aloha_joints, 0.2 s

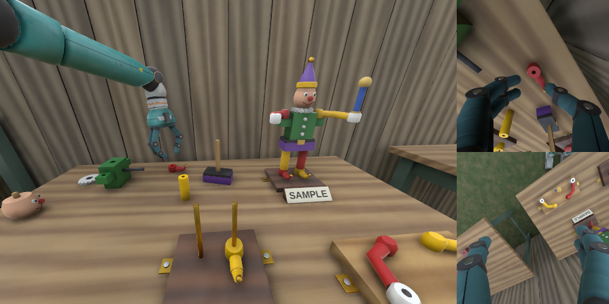R joints 120 69 -79 65 -73 113 115, 517 -339 1222, 0 0 -100, 0 100 0, 126, tips 0 -75 146, 12 74 147, -12 74 147. L joints 79 65 -80 52 -71 77 -12, 555 437 858, -4 -16 -99, 98 -22 0, 37, tips 0 27 146, 12 -26 147, -12 -26 146. Torso joints 471. Base. Head 25 22. Camera 192 39 1060, 84 39 -38, 42 -91 0
[1.383, 1.137, -1.394, 0.908, -1.232, 1.344, -0.216, 0.29, 0.000, 0.027, 0.146, 0.012, -0.026, 0.147, -0.012, -0.026, 0.146, 2.094, 1.210, -1.376, 1.129, -1.272, 1.967, 2.001, 1.00, 0.000, -0.075, 0.146, 0.012, 0.074, 0.147, -0.012, 0.074, 0.147, 0.471, 0.000, 0.000, 0.000, 0.436, 0.387]

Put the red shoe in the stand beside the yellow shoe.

[1.364, 1.131, -1.394, 0.911, -1.236, 1.317, -0.216, 0.29, 0.000, 0.028, 0.146, 0.012, -0.027, 0.147, -0.012, -0.026, 0.146, 2.094, 1.210, -1.377, 1.129, -1.272, 1.967, 2.001, 1.00, 0.000, -0.075, 0.146, 0.012, 0.074, 0.147, -0.012, 0.074, 0.147, 0.472, 0.000, 0.000, 0.000, 0.434, 0.387]
